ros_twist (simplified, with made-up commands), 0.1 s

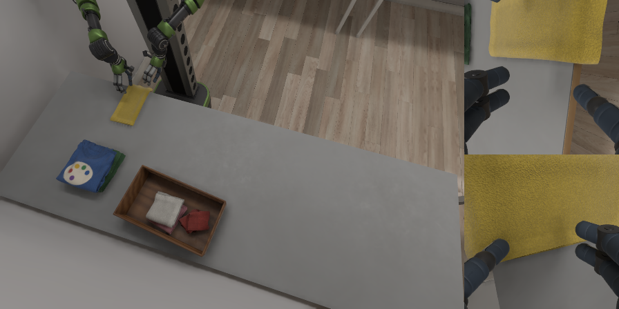R 330 -24 849, 39 8 -92, 92 4 39, 61, tips 0 -39 145, 12 39 147, -12 39 146. L 265 99 865, 67 -30 -68, -72 0 -70, 59, tips 0 39 146, 12 -38 147, -12 -38 146. Base. Camera 887 732 1835, -33 -9 -94, -28 96 1

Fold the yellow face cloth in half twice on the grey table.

right_twist: {linear: {x: -0.061, y: -0.012, z: -0.009}, angular: {x: 0.43, y: -0.19, z: 0.24}}
right_gripper: {position: 0.054}
right_thumb: {thumb_x: 0.000, thumb_y: 0.048, thumb_z: 0.003}
right_index: {index_x: 0.000, index_y: -0.043, index_z: 0.003}
right_middle: {middle_x: 0.000, middle_y: -0.034, middle_z: 0.000}
left_twist: {linear: {x: 0.003, y: -0.036, z: -0.019}, angular: {x: -0.23, y: 0.05, z: -0.21}}
left_gripper: {position: 0.060}
left_thumb: {thumb_x: 0.000, thumb_y: 0.000, thumb_z: 0.000}
left_index: {index_x: 0.000, index_y: 0.000, index_z: 0.000}
left_middle: {middle_x: 0.000, middle_y: 0.000, middle_z: 0.000}
cmd_vel: {linear: {x: 0.000, y: 0.000}, angular: {z: 0.00}}
